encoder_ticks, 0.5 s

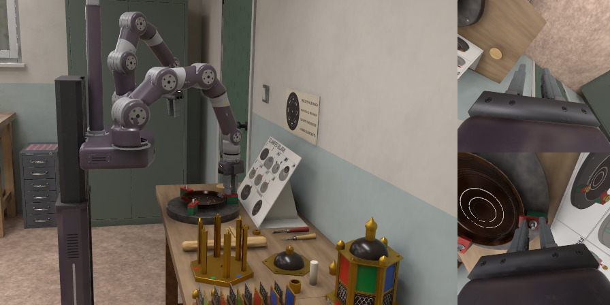R joints -23 48 25 83 0 24 92, 452 -22 904, 1 0 -100, 93 36 1, 24. L joints 41 -10 19 125 1 40 -12, 269 365 1158, 8 5 -100, -48 87 1, 34. Torso joints 814. Base. Camera 23 -1826 1470, 22 95 -22, 98 -22 3
1786,2589,2329,2995,2049,2321,3094,24,2510,1938,2260,3475,2059,2504,1908,34,814,0,0,2048

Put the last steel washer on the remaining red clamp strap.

1838,2481,2338,3083,2049,2331,3070,30,2509,1936,2260,3476,2059,2505,1908,34,814,0,0,2048
